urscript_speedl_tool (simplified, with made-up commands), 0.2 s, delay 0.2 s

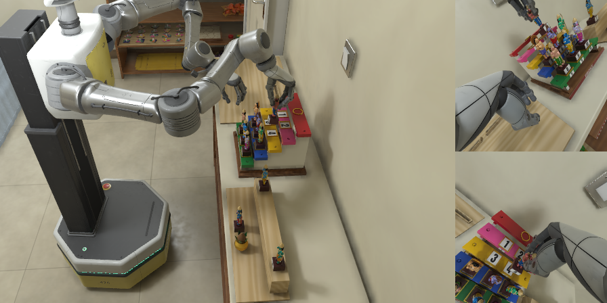R 177 788 1088, -10 99 -13, 99 11 6, 7, tips 16 38 134, 26 62 136, 6 61 136, -11 55 131. L 34 943 1313, 20 98 -7, -91 21 34, 27, tips 15 -29 134, 25 -72 135, 6 -73 135, -11 -73 131. Base. Camera 1045, 1 68 73, 100 -1 0

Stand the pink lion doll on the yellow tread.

right: speedl(in_tool([-0.009, -0.003, 0.004, 0.00, 0.00, 0.00]), a=5)
right: rq_move(255)
right: set_thumb([0.000, 0.000, 0.000])
right: set_index([0.000, 0.000, 0.000])
right: set_middle([0.000, 0.000, 0.000])
right: set_ring([0.000, 0.000, 0.000])
left: speedl(in_tool([0.000, 0.000, 0.000, 0.00, 0.00, 0.00]), a=5)
left: rq_move(188)
left: set_thumb([0.000, 0.000, 0.000])
left: set_index([0.000, 0.000, 0.000])
left: set_middle([0.000, 0.000, 0.000])
left: set_ring([0.000, 0.000, 0.000])
set_base([0.000, 0.000, 0.00])
